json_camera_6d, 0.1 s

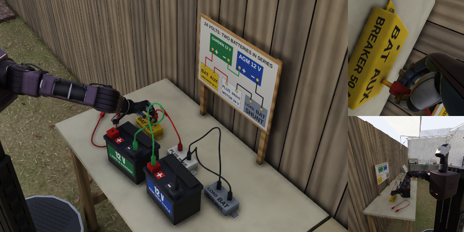R -85 9 1894, 83 56 5, 29 -50 81, 12, tips 12 25 104, 20 50 105, 6 49 105, -9 36 47, -18 35 43. Base. Camera 2115, 0 -76 -65
{"arm": {"position": [-0.085, 0.009, 1.894], "rotation": [-0.475, 0.661, 0.580, 0.292, -0.504, 0.813], "gripper": 0.012, "thumb": [0.012, 0.025, 0.104], "index": [0.020, 0.050, 0.105], "middle": [0.006, 0.049, 0.105], "ring": [-0.009, 0.036, 0.047], "little": [-0.018, 0.035, 0.043]}, "base": [0.000, 0.000, 0.000]}

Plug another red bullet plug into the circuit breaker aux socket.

{"arm": {"position": [-0.084, 0.012, 1.899], "rotation": [-0.472, 0.661, 0.584, 0.292, -0.508, 0.811], "gripper": 0.000, "thumb": [0.014, 0.047, 0.096], "index": [0.019, 0.044, 0.103], "middle": [0.004, 0.036, 0.098], "ring": [-0.009, 0.036, 0.046], "little": [-0.018, 0.035, 0.043]}, "base": [0.000, 0.000, 0.000]}
